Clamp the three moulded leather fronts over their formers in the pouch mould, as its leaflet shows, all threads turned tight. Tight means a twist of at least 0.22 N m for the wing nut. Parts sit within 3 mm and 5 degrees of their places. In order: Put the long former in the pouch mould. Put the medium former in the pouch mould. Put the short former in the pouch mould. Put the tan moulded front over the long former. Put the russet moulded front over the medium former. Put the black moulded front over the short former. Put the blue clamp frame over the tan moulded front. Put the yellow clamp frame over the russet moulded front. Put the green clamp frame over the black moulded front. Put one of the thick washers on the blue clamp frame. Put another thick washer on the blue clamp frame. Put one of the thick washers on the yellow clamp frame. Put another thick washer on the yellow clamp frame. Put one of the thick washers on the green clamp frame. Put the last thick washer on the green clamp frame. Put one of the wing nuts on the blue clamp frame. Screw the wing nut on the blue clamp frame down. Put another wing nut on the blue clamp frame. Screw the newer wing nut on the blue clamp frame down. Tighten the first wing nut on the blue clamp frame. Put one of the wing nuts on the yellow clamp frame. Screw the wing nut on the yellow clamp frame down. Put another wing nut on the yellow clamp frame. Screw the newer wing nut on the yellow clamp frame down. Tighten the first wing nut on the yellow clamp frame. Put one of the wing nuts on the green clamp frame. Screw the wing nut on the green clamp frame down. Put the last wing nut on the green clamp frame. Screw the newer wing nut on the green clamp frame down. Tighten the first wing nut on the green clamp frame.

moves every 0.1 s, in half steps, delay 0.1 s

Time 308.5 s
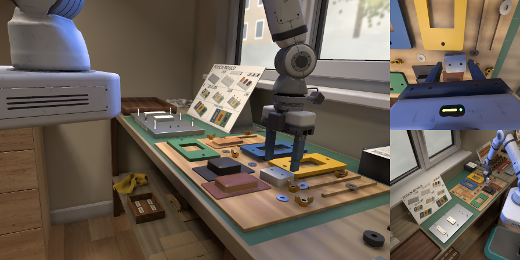C514 R551560396500600500552500414064e510419397

R500530500
R500520500
R500510500
hold
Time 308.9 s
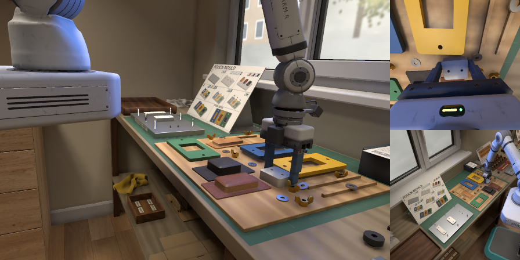C514 R552568396500600500551500414064e513424397

hold
R500500500500500500460
R500500500500500500460
R500500500500500500460
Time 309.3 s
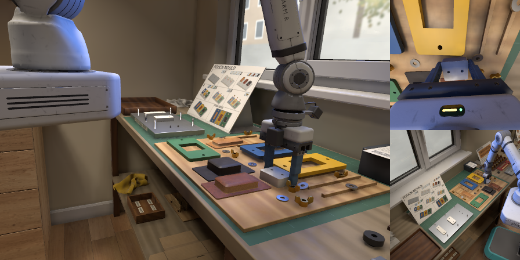C514 R551568396500600500551500414063e514424397

R500500500500500500490
R500500500500500500490
R500500500500500500490
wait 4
R499466502500498500500
R495434506500494500500
R478422531500482500500
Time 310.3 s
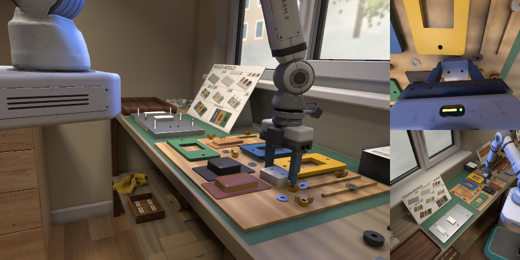C514 R551566396500600500552500415059e513423397

R462436559500472500500
R450458580500466500500
R443480590499466502500
R439494595500466503500
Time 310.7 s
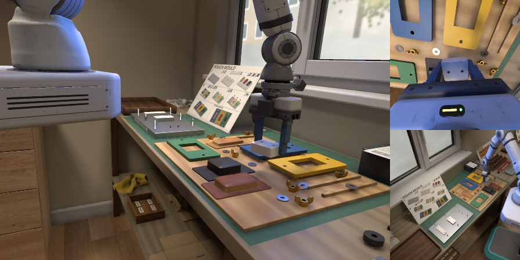C514 R546554404500600500564500423059e504410404

R441498596502464501500
R439500595502464501500
R439500595500466500500
R439498595500466500500
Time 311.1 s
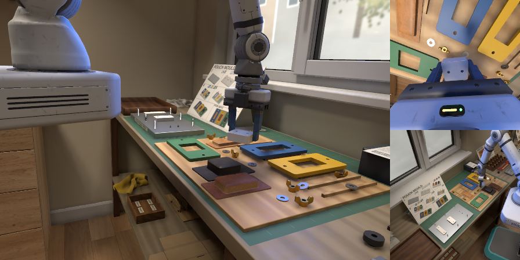C514 R532552426500600500583500444059e499407418

R439498595502464501500
R439500595502464501500
R439500595502466501500
R439500595500466500500
